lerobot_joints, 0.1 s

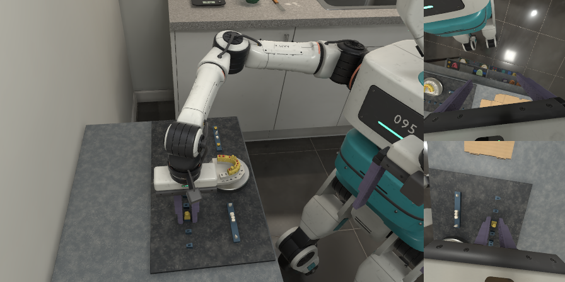R joints 98 29 -101 75 -81 85 -21, 554 -176 894, 0 0 -100, 91 -40 0, 22. L joints 121 39 -82 115 124 -103 82, 322 137 1094, 0 0 -100, 0 100 0, 128. Torso joints 317. Camera 746 226 1584, -38 -61 -70, -86 51 3
{"right_j1.pos": 98.2, "right_j2.pos": 28.7, "right_j3.pos": -101.4, "right_j4.pos": 74.7, "right_j5.pos": -81.1, "right_j6.pos": 85.0, "right_j7.pos": -21.2, "right_grip.pos": 17, "left_j1.pos": 121.1, "left_j2.pos": 39.1, "left_j3.pos": -82.3, "left_j4.pos": 115.4, "left_j5.pos": 124.4, "left_j6.pos": -102.9, "left_j7.pos": 82.0, "left_grip.pos": 100, "t1.pos": 316.8}

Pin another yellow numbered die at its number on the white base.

{"right_j1.pos": 98.1, "right_j2.pos": 28.7, "right_j3.pos": -101.4, "right_j4.pos": 74.8, "right_j5.pos": -81.1, "right_j6.pos": 84.9, "right_j7.pos": -21.3, "right_grip.pos": 6, "left_j1.pos": 121.1, "left_j2.pos": 39.1, "left_j3.pos": -82.3, "left_j4.pos": 115.4, "left_j5.pos": 124.4, "left_j6.pos": -102.9, "left_j7.pos": 82.0, "left_grip.pos": 100, "t1.pos": 316.8}
